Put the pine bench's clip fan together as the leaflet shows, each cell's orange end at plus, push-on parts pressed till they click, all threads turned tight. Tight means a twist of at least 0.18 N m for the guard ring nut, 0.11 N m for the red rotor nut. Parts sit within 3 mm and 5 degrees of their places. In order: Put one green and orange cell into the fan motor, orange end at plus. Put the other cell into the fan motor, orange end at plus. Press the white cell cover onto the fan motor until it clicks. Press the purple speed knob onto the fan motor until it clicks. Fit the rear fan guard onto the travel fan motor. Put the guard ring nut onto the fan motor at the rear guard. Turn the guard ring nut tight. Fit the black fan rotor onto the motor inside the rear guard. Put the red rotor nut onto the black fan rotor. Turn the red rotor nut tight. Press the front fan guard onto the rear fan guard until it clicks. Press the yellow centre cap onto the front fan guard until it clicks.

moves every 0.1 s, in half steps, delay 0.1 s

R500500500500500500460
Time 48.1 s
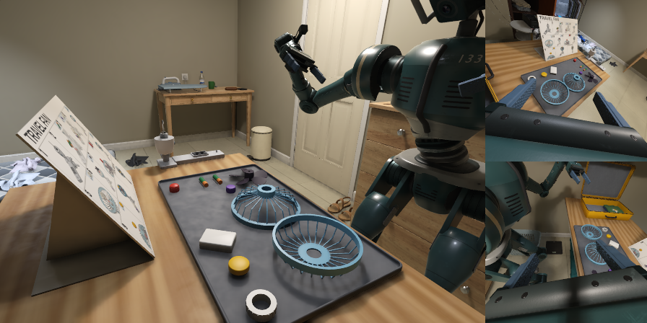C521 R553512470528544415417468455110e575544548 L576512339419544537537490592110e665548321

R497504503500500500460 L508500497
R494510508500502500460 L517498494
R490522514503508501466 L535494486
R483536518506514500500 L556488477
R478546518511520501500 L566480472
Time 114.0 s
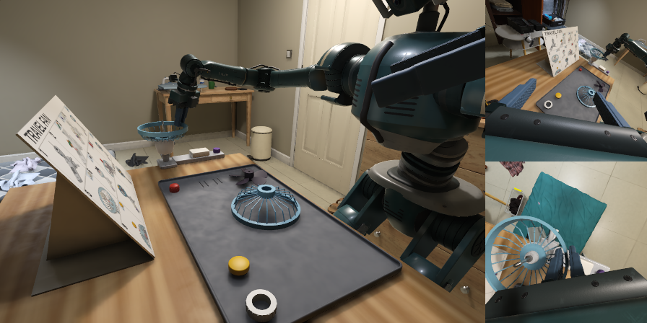C521 R441559492471594516548500588018e521520520 L533506314427544552554491584110e612546288

hold
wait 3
R502488499
R506476498
R508458493
R513448481500498500537
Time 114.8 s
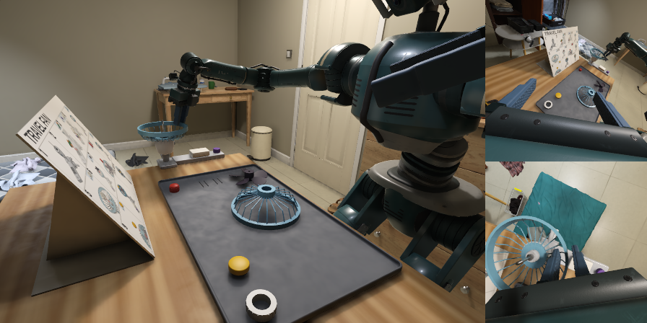C521 R442557492471594516548500588023e521519520 L533506314427544552554491584110e612546288

R524458450500490500500
R533476422500480500500
R537492408500472500500
R538500405500466500500
R538506405500464500500
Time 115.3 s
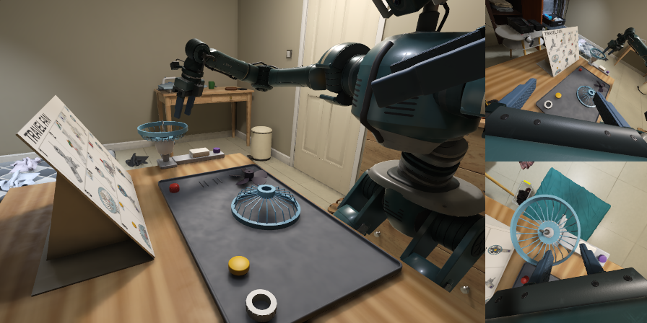C521 R449548477469594512536500593055e519518518 L533506314427544552554491584110e612546288

R536508406500464500500
R536510406499464498500
R536512406499464498500
R536514406500464500500e477508468
R536514406500464500500e475506464
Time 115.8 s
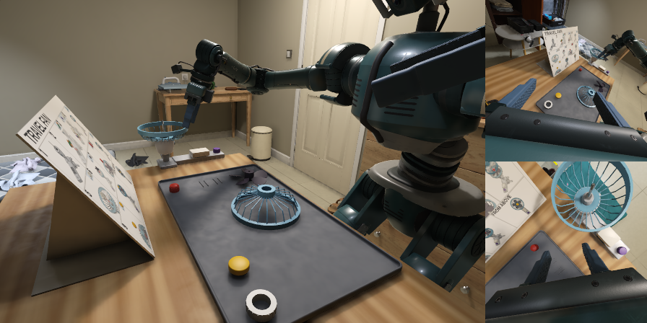C521 R458550452467594501504500600060e514521512 L533506314427544552554491584110e612546288

R536512406499464498500
R536514406499464498500
R537514408500464500500
R537516408500464500500
R536516406498464501500
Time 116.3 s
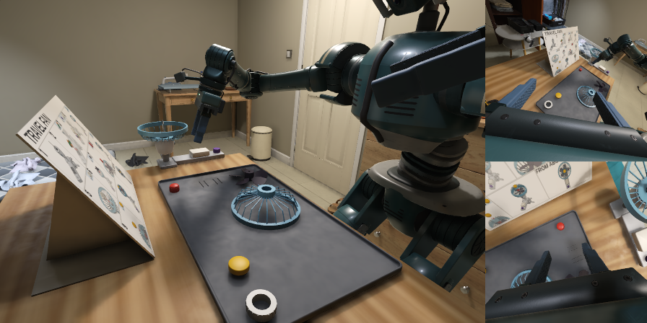C521 R468554426469595491471499596060e507524500 L533506314427544552554491584110e612546288

R536516406497464499500
R537516408499464498500
R537516408500464500500
R537516408500466500500
R539518407500466500500
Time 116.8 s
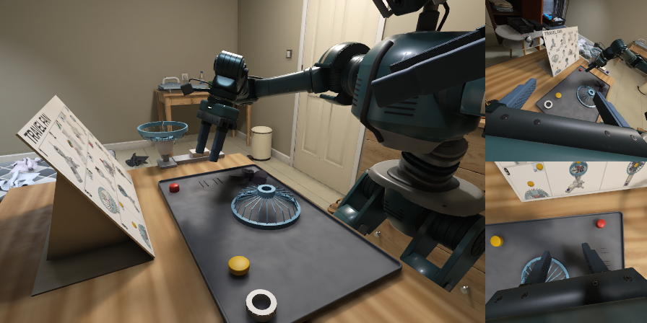C521 R478558401474595481441500580060e501527483 L533506314427544552554491584110e612546288

R539518407500464500500
R538518410500464500500
R538516410498464501500
R538518410498464501500
R537518408500464500500
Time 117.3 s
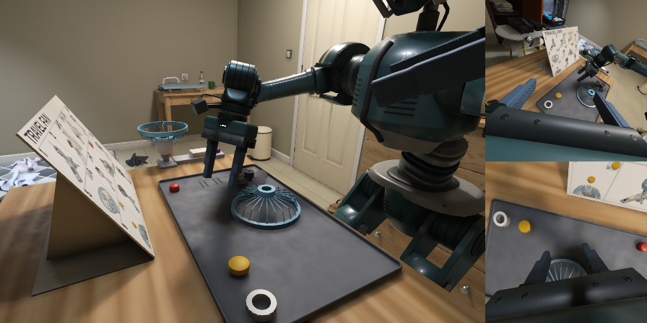C521 R488563376482595474418500557060e500530463 L533506314427544552554491584110e612546288

R539518409500464500500
R539518409499464498500
R538520410499464498500
R538520410498466501500
R538518410498468501500
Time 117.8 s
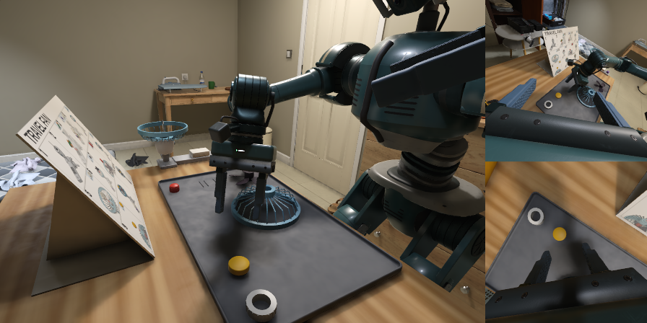C521 R499568352492595470403501526060e503530442 L533506314427544552554491584110e612546288

R536516417498474501500
R529514429498482501500
R522512451
R513506468500496500500
R504502486
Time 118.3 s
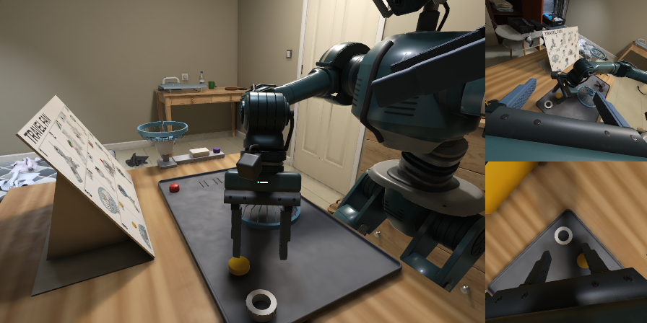C521 R507573332498595468400500506060e511529424 L533506314427544552554491584110e612546288

R501500496
hold
hold
R499510498
R500522494
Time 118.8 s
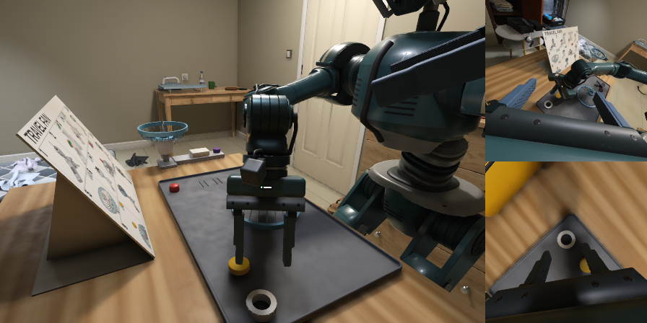C521 R508573330499595468400500505060e513528422 L533506314427544552554491584110e612546288

R500538487
R499550484
R499552484
R498542486
R500530487
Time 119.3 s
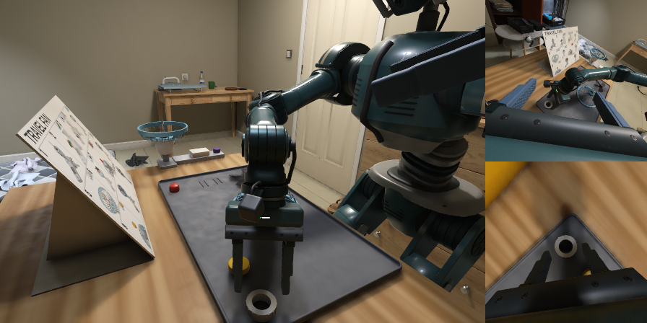C521 R507584326499595468400501505060e516532419 L533506314427544552554491584110e612546288

R499524492
hold
R500504500
hold
R500500500498502501482
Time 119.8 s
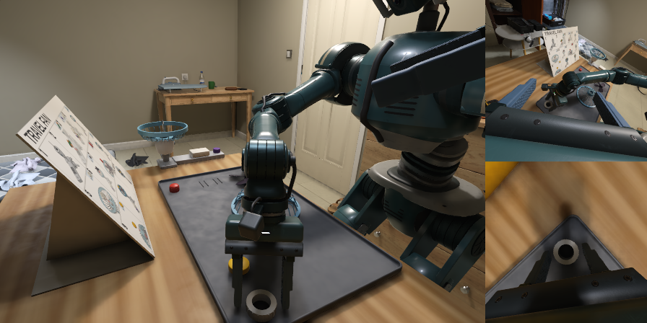C521 R507588325499595468400500505060e518534417 L533506314427544552554491584110e612546288

hold
R500500500500500500500
R500500500
hold
hold
R500500500500500500497
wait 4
R500488500
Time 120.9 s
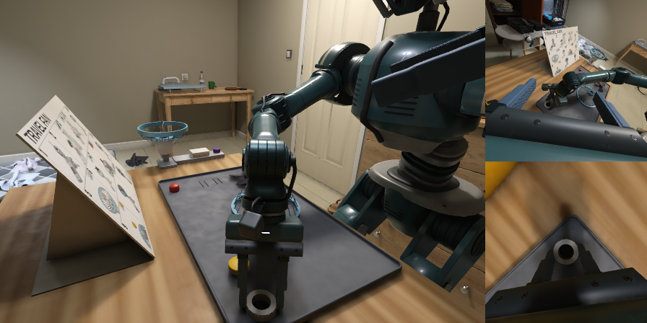C521 R507588325498595468400500506044e518534417 L533506314427544552554491584110e612546288

R499476503
R489458518500502500500
R479448539500508500500
R468446563500516500500
R459452579500524500500
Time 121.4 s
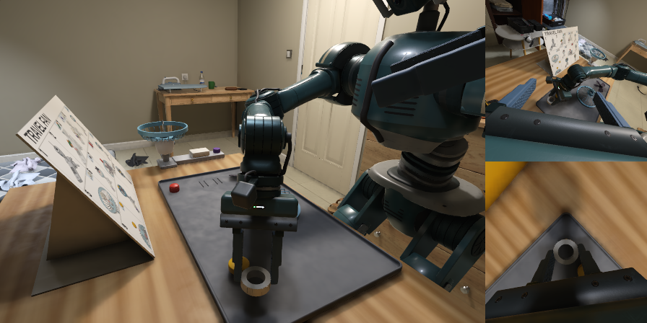C521 R504579330497595468400500510044e514531421 L533506314427544552554491584110e612546288

R452458590500530500500
R451460594502532499500e464498581
R449464595502532499500
R451468594502530499500
R449468595500532500500
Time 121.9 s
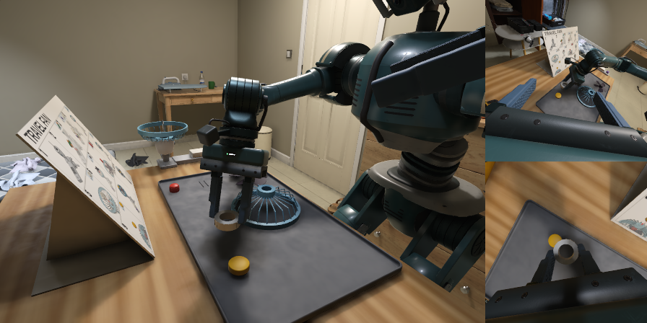C521 R492568355488595470407500536044e503530443 L533506314427544552554491584110e612546288

R450468597500532500500
R450470597502532499500
R452472596501530497500
R452474596500530500500
R450474597500532500500
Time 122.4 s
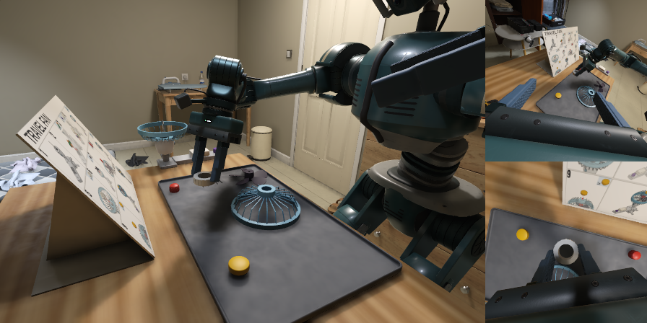C521 R479559380480595474421500561044e499527464 L533506314427544552554491584110e612546288

R450474597502532499500
R450476597502532499500
R450476599500532500500
R450476599500532500500
R450478599500530500500
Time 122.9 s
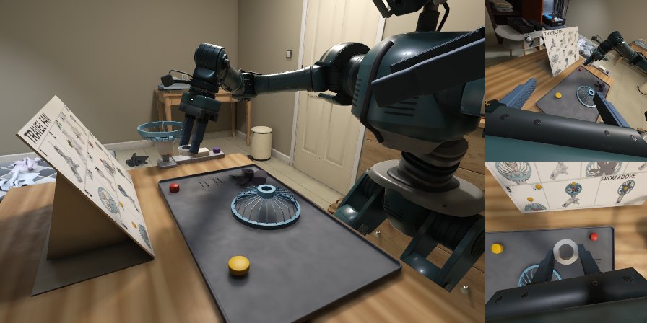C521 R465553407474595481443501582044e501523484 L533506314427544552554491584110e612546288

R450480597502530499500
R450480599502532499500
R450480599500532500500
R451482600500532500500
R451484600500532500500
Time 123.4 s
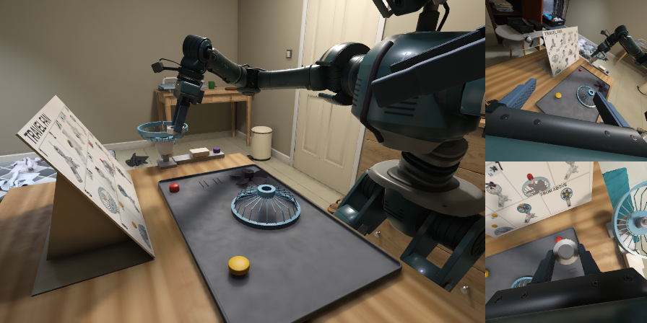C521 R452547433470595489469501595044e505520498 L533506314427544552554491584110e612546288

R450486599501530502500
R450488599501530502500
R450490599502532499500
R450494599502530499500
R457502588500522500500
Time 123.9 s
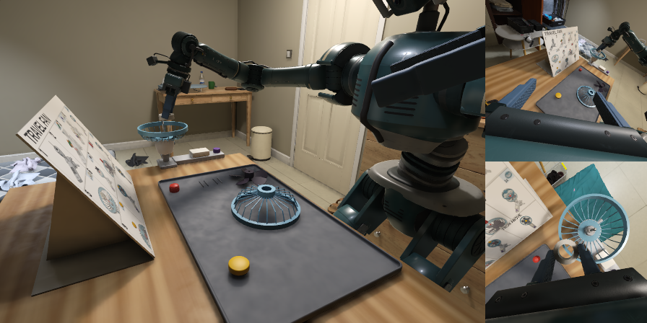C521 R439544460468595499497500600044e510517506 L533506314427544552554491584110e612546288

R466510575500514500500
R476516550501508502500
R487518525501504502500
R494512508
hold
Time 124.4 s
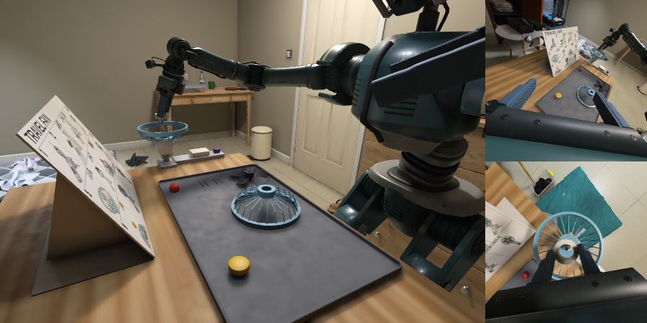C521 R432547475468595502507500600044e512517509 L533506314427544552554491584110e612546288

hold
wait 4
R499498498
hold
hold
hold
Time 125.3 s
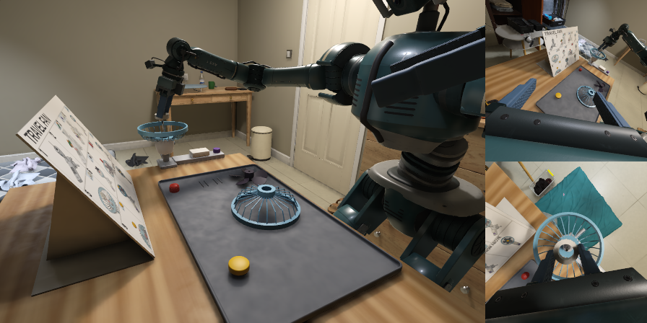C521 R432547474468595502507500600044e512517509 L533506314427544552554491584110e612546288

R500512500
R500526500
R501540502
R501548502
R500544500
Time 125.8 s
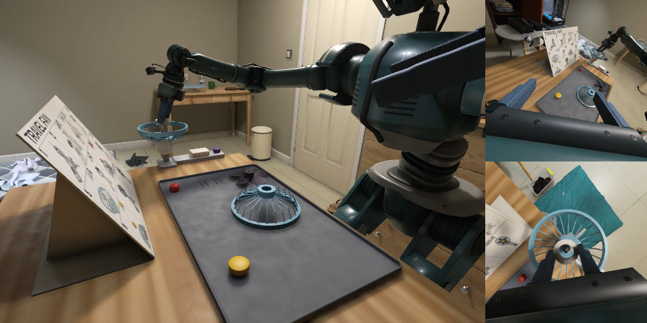C521 R432553474468595502507500600044e512519510 L533506314427544552554491584110e612546288

R500534500
R502522499
R500512500
R500506500
hold
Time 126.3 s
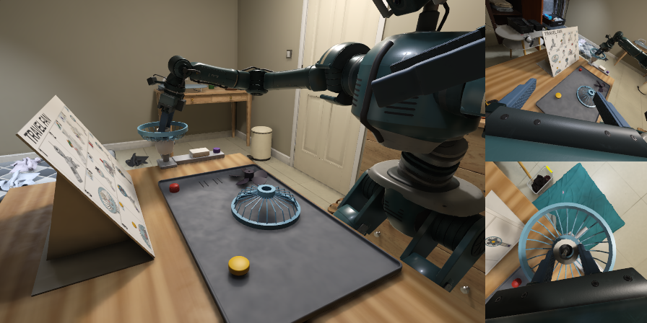C521 R432560475468595502507500600044e513522511 L533506314427544552554491584110e612546288

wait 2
R500502500
R500506500
R500508500
R500506500500502500500
R500504500500516500500
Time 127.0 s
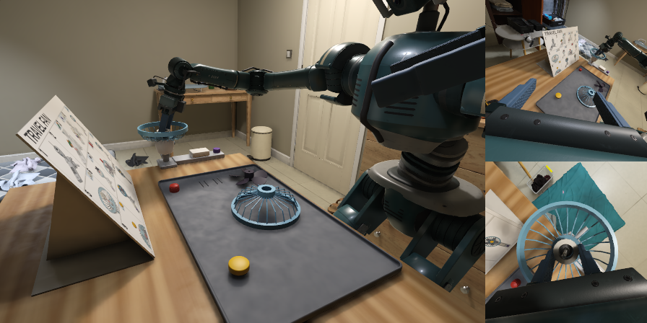C521 R432561474468595502507500600044e513522511 L533506314427544552554491584110e612546288

R500504500500530500500
R500504500500538500500
R500504500500538500500
R501504502500538500500
R501504502500538500500
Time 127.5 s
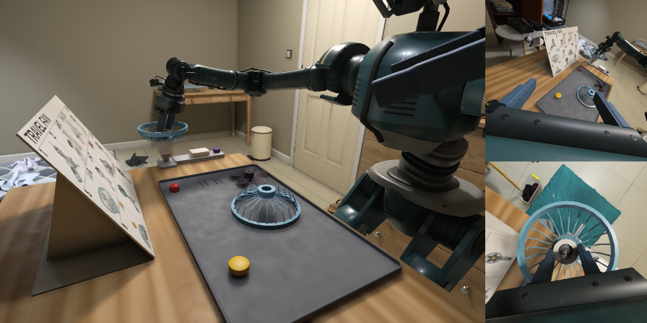C521 R432561474469594510531500595044e512523508 L533506314427544552554491584110e612546288

R501504502500540500500
R500504500500540500500
R500504500499538498500
R501504502500538500500
R501504502500538500500
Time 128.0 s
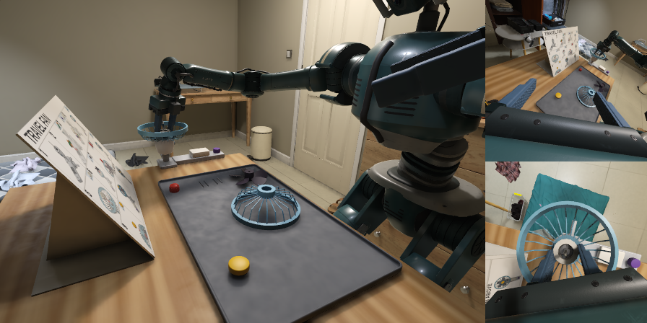C521 R432561474474595520562500578044e508523503 L533506314427544552554491584110e612546288

R501504502500536500500
R501504502500524500500
hold
hold
R501502502
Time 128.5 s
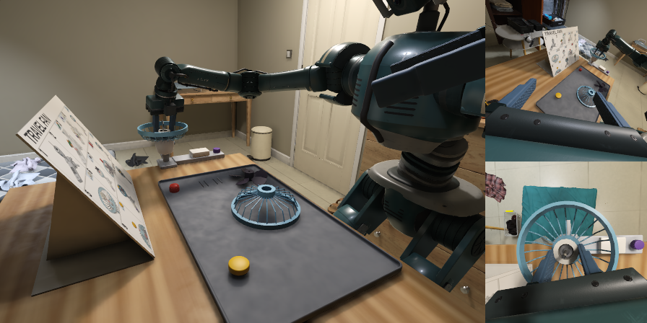C521 R432562474480594526579500561044e506523499 L533506314427544552554491584110e612546288

R501500502499500498510
hold
hold
hold
hold
R500500500489500493500
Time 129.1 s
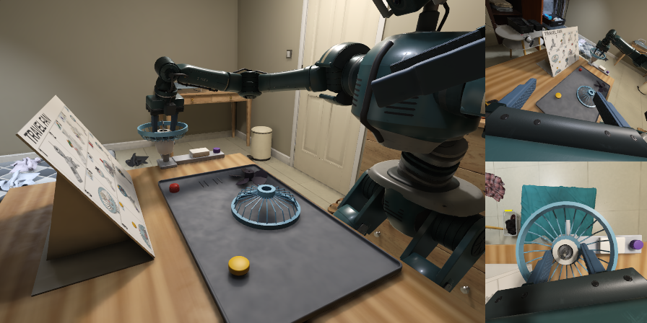C521 R432562475481595526579500561054e506523499 L533506314427544552554491584110e612546288

R499502498480500485500
R499502498477500482500
R499502498477500482500
R500500500477500482500
R500502500477500482500
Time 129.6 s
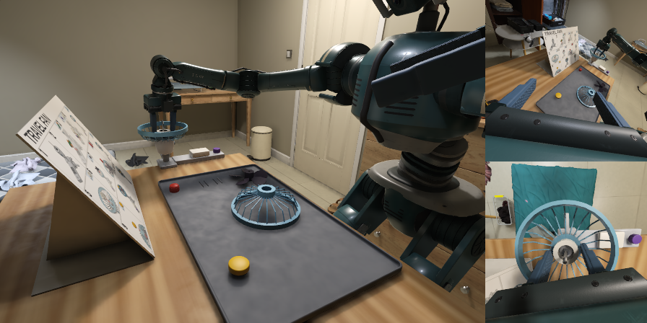C521 R432562474492599511579500561054e505522496 L533506314427544552554491584110e612546288

R499500498486500490500
hold
R500500500500500500500
hold
hold
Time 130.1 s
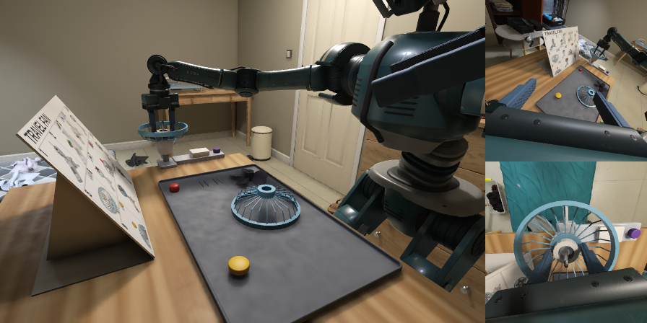C521 R432562474500600500579500561054e503521493 L533506314427544552554491584110e612546288

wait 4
R501500502
hold
hold
hold
R500500500500454500500
R498500501500410500500
R498500501500390500500
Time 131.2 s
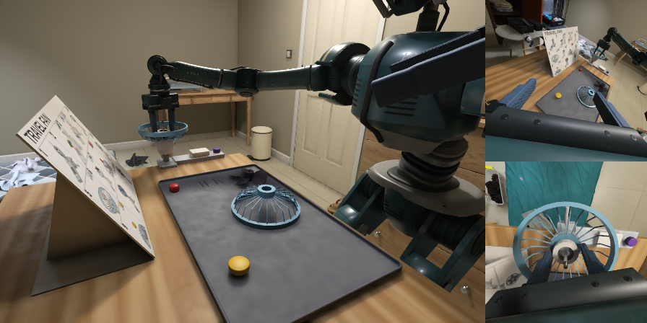C521 R432562474500600500563500577054e503520493 L533506314427544552554491584110e612546288

R500500500500388500500
R500500500500388500500
R500500500500390500500
R500500500500390500500
R500500500500388500500
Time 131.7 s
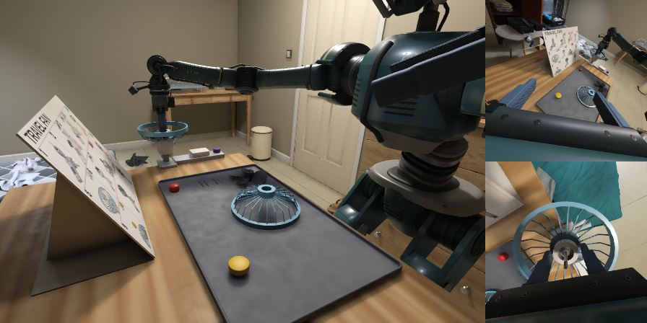C521 R432562474500600500467500595054e503519494 L533506314427544552554491584110e612546288

R500500500500388500500
R500500500500388500500
R500500500500388500500
R500500500500388500500
R500500500500388500500
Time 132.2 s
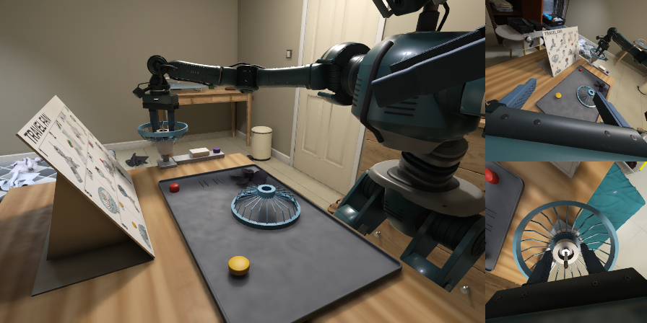C521 R432562474500600500402500520054e504518494 L533506314427544552554491584110e612546288

R499500498499390498500
R499500498499390498500
R500500500500388500500
R501498502500388500500
R500500500500388500500
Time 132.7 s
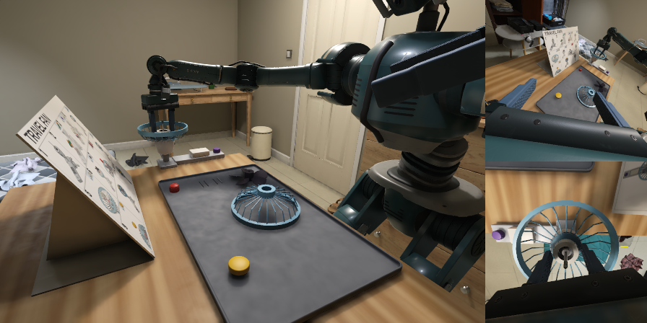C521 R432562474500600500432500427054e503516495 L533506314427544552554491584110e612546288

R499500498500388500500
R500500500500404500488
R500500500500480500500
R498500501500562500500
R498500501500604500500
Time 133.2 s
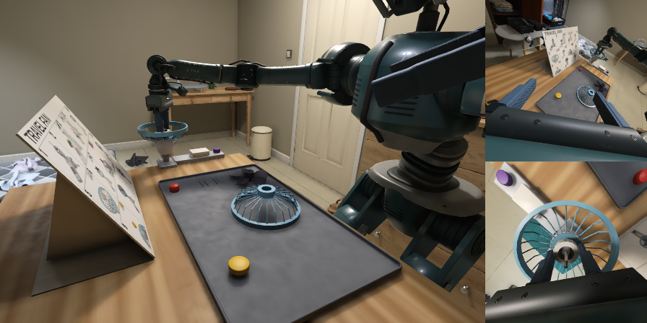C521 R432562474500600500483500401046e504516495 L533506314427544552554491584110e612546288

R498502501500612500500
R498500501500612500495
R498500501500614500500
R498500501500614500500
R498500501500612500500
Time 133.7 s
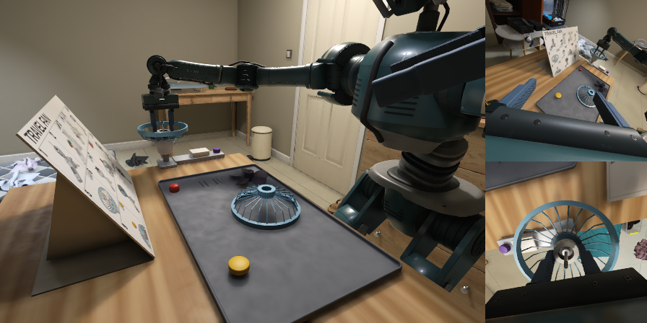C521 R432562474501600500407500463045e503516494 L533506314427544552554491584110e612546288

R498500501500612500500
R498500501500612500500
R498500501502614499500
R498500501502614499500
R498500501500612500500
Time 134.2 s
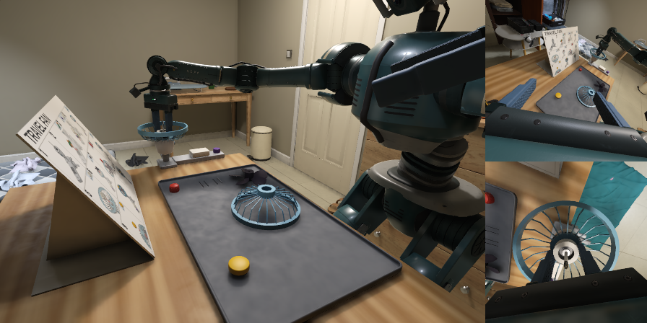C521 R432562474501600500420501560045e503517494 L533506314427544552554491584110e612546288

R497500499501612502500
R498500501501614502500
R498500501501614502500
R498500501500612500500
R498500501500612500500
